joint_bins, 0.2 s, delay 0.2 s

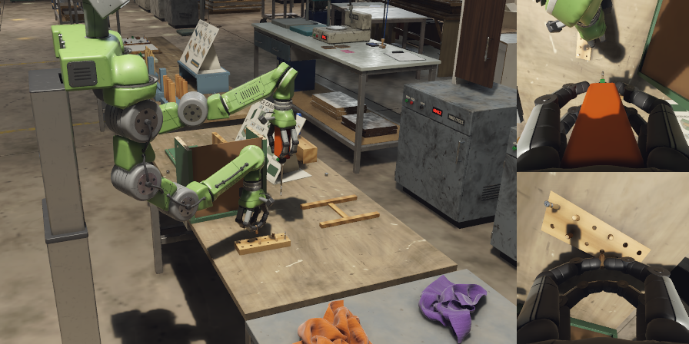R joints -25 -3 40 69 130 134 -54, 470 -20 59, 0 0 -100, -88 -48 0, 2, tips 19 -9 130, 18 9 130, -18 5 131, -18 -6 131. L joints -18 31 65 20 113 156 50, 599 36 299, 0 0 -100, -16 99 0, 35, tips 19 24 145, 18 -26 146, -18 -25 146, -18 26 146. Torso joints 757. Base. Camera -122 -1648 988, 33 86 -39, 94 -35 0

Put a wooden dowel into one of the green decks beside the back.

128 128 128 128 128 128 128 0 128 128 128 128 128 128 128 128 128 128 128 128 128 128 128 128 128 128 128 41 128 128 128 128 128 128 128 128 128 128 128 128 128 128 128 128
